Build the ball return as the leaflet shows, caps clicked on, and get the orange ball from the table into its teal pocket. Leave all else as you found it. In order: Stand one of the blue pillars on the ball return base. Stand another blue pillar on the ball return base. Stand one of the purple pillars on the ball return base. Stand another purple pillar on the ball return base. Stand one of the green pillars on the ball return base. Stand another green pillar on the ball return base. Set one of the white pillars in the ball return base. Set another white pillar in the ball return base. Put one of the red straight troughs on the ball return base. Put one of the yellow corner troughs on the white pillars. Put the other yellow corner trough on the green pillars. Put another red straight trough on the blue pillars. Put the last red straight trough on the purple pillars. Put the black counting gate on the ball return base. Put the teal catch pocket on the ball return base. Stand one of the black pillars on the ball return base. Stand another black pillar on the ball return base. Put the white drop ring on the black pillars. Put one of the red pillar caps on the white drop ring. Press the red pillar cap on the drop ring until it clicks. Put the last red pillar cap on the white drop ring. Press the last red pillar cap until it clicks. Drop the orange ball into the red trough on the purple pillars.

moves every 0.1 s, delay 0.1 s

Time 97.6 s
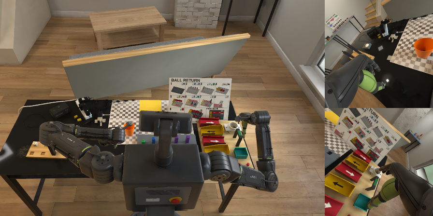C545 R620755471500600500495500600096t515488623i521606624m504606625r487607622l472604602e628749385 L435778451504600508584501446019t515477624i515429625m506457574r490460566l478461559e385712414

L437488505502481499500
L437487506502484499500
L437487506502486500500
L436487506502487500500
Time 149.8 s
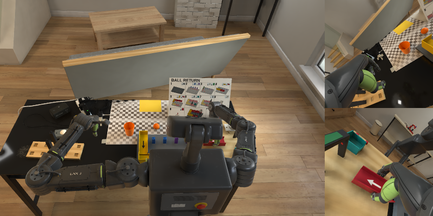C545 R592802482500600500506500400050t515512625i524577626m506577626r490540566l479539559e613729443 L420755455500600500506500400019t515477624i515430625m507457574r490460566l478461559e397708357

Rt502534492i499485497m500486496
R500493499t502531492r500500497
R500484499t502532492i499483497m499483496r500500497l501500498
R497473500500503500500m499483495l500500498
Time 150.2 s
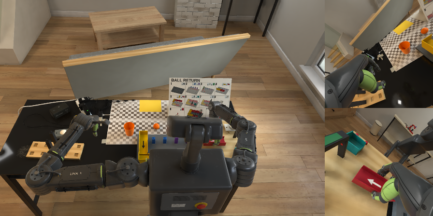C545 R592800482500600500506500400046t515516624i524577625m507577625r490540563l479539557e614729443 L420755455500600500506500400019t515477624i515430625m507457574r490460566l478461559e397708357

R493464499500508500500r500500497l500500498e509482501
R487462498500514500500r500500497l500500498
R483469497500519500500
R479479497500524500500r500501498l500501498
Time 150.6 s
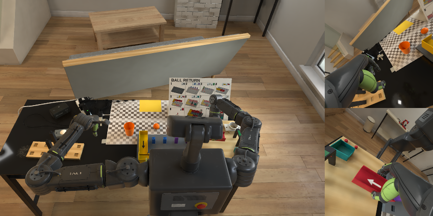C545 R588786482500600500490500400046t515516624i524576625m506577625r491540559l479539554e618722443 L420755455500600500506500400019t515477624i515430625m507457574r490460566l478461559e397708357

R475487498500527500500
R473492497500529500500
R473495497500530500500i498484497r499501498l500501499e509501496
R474496497500530500500
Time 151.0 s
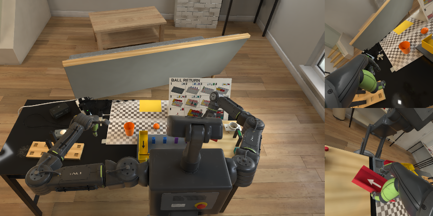C545 R577781481501600500452501412046t515516624i524576625m506577625r491541558l479540552e620722441 L420755455500600500506500400019t515477624i515430625m507457574r490460566l478461559e397708357

R474497497500530500500
R473497496500530500500t503533492r500502499l500501499
R474497497500529500500
R474496497501529500500e512499493
